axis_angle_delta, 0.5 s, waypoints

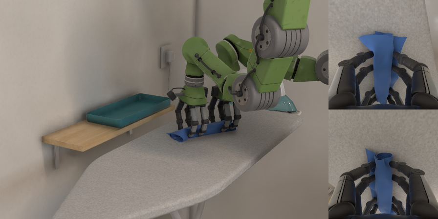R 388 -125 -19, 8 -4 -100, -86 50 -9, 29, tips 19 -24 145, 18 21 145, -18 26 146, -18 -26 146. L 449 -17 -18, 8 -4 -100, 87 -49 9, 43, tips 19 30 147, 18 -29 146, -18 -30 147, -18 29 146. Base. Camera -358 1422 510, 51 -81 -27, -84 -54 1

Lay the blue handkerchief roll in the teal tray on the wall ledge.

right position: 0.0 0.0 0.0; gripper: 3.2; thumb: 0.0 -0.1 0.1; index: 0.0 0.2 0.1; middle: 0.0 -0.3 0.0; ring: 0.0 0.3 0.0
left gripper: 3.5; thumb: 0.0 -0.5 0.1; index: 0.0 0.3 0.1; middle: 0.0 0.2 0.1; ring: 0.0 -0.2 0.1
base: 0.0 0.0 0.0
